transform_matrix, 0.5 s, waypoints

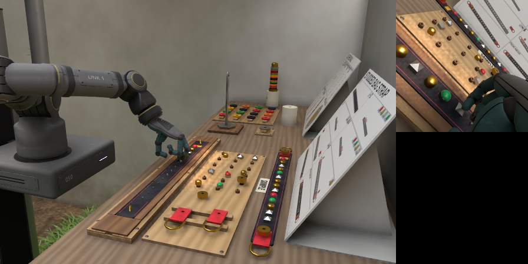R 428 57 806, 0 0 -100, 100 1 0, 16, tips 14 19 90, 14 59 91, 5 37 62. Base. Camera 778 -741 1140, -32 91 -28, 94 33 1
matrix: -0.007 1.000 -0.003 0.428 1.000 0.007 -0.001 0.057 -0.001 -0.003 -1.000 0.806; gripper: 0.016; thumb: 0.014 0.019 0.090; index: 0.014 0.059 0.091; middle: 0.005 0.037 0.062
base: 0.000 0.000 0.000

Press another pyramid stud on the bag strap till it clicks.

matrix: -0.007 1.000 -0.003 0.430 1.000 0.007 -0.001 0.057 -0.001 -0.003 -1.000 0.794; thumb: 0.014 0.019 0.091
